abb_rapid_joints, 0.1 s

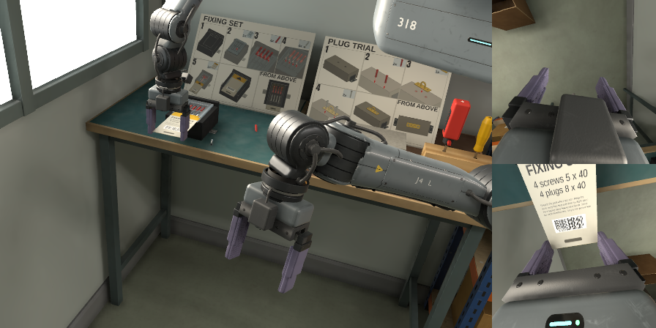R joints 45 100 -97 101 -36 0 65, 200 -605 73, 3 2 -100, -42 91 0, 84. L joints 27 -5 -48 87 22 -100 26, 512 -45 165, 27 3 -96, 1 -100 -3, 94. Torso joints 542. Base. Camera 964 244 659, -69 -51 -51, -64 76 10
T_ROB_R: MoveAbsJ [44.5,100.2,-96.8,101.2,-35.9,-0.5,65.1], vmax, fine, tool0;
T_ROB_R: g_MoveTo 84.3;
T_ROB_L: MoveAbsJ [26.7,-4.9,-47.6,87.0,21.8,-99.8,25.8], vmax, fine, tool0;
T_ROB_L: g_MoveTo 94.0;
Set_torso [542.4];
Set_base [0.0,0.0,0.0];

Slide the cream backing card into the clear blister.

T_ROB_R: MoveAbsJ [44.4,100.1,-96.9,100.4,-36.0,0.0,65.8], vmax, fine, tool0;
T_ROB_R: g_MoveTo 80.5;
Set_base [-0.1,0.1,0.0];
